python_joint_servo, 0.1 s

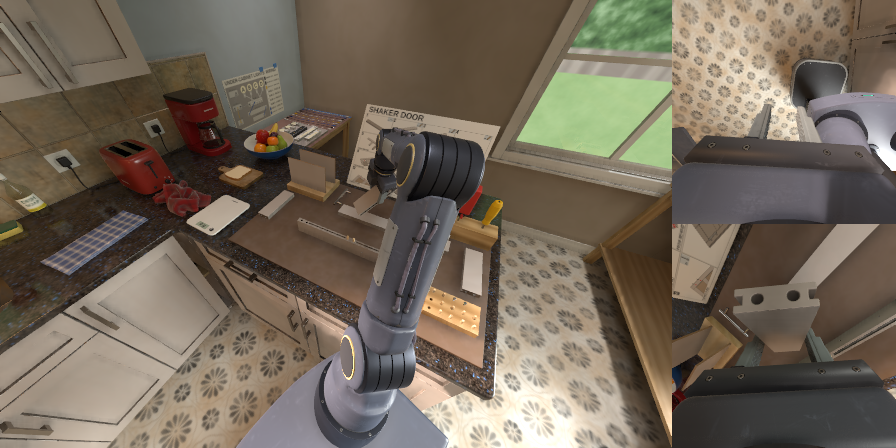R joints 36 12 -14 81 -9 55 69, 366 -617 1115, 22 -20 -96, -86 43 -28, 57. L joints -9 -31 -15 127 -28 82 0, 200 328 1127, 0 0 -100, 0 -100 0, 36. Torso joints 576. Base. Head -46 45. Camera 27 -60 1593, 49 -51 -70, -72 -69 0
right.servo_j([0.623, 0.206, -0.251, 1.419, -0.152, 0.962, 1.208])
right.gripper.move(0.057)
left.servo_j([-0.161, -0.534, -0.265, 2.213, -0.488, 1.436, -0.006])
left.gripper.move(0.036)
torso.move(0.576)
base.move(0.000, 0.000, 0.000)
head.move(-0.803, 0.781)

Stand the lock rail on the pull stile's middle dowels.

right.servo_j([0.508, 0.117, -0.244, 1.525, -0.368, 0.946, 1.282])
right.gripper.move(0.047)
left.servo_j([-0.161, -0.535, -0.266, 2.213, -0.487, 1.436, -0.007])
